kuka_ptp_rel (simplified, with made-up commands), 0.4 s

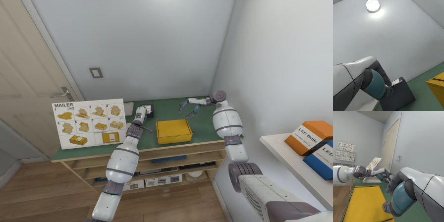R joints 45 22 5 80 85 -93 -40, 720 -248 1021, -11 58 -81, 55 71 44, 30, tips 21 33 153, 30 83 154, 6 83 155. L joints 33 5 -20 90 -20 -19 34, 863 28 963, 78 -19 -60, -60 6 -80, 0, tips 22 -44 154, 25 -68 156, 9 -54 93. Torso joints 539. Base. Camera 150 -15 1529, 77 -14 -62, -18 -98 0

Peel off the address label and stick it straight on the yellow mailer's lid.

R: PTP_REL {A1 0.00, A2 0.00, A3 0.00, A4 0.06, A5 0.00, A6 0.00, A7 0.04}
R: GRIP(30.1)
L: PTP_REL {A1 0.00, A2 0.02, A3 0.00, A4 0.05, A5 0.01, A6 -0.02, A7 0.00}
L: SET_thumb({thumb_x 0.9, thumb_y -6.4, thumb_z -3.5})
L: SET_index({index_x 1.1, index_y 9.7, index_z -3.3})
L: SET_middle({middle_x -0.8, middle_y -0.1, middle_z -5.1})
